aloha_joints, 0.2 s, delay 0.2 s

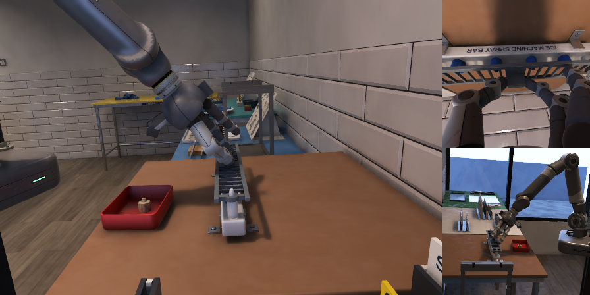R joints 11 10 37 129 -22 8 -68, 559 247 108, 51 30 -80, -36 93 12, 32, tips 0 -28 176, 30 95 176, 0 27 178, -30 102 174. Torso joints 707. Camera 799 -387 296, -35 90 -25, 93 35 -5
[0.187, 0.179, 0.653, 2.244, -0.379, 0.142, -1.182, 0.21, 0.000, -0.028, 0.176, 0.030, 0.095, 0.176, 0.000, 0.027, 0.178, -0.030, 0.102, 0.174, 0.707]

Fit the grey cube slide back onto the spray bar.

[0.187, 0.180, 0.653, 2.244, -0.379, 0.143, -1.183, 0.33, 0.000, -0.041, 0.176, 0.030, 0.109, 0.169, 0.000, 0.039, 0.178, -0.030, 0.114, 0.166, 0.707]
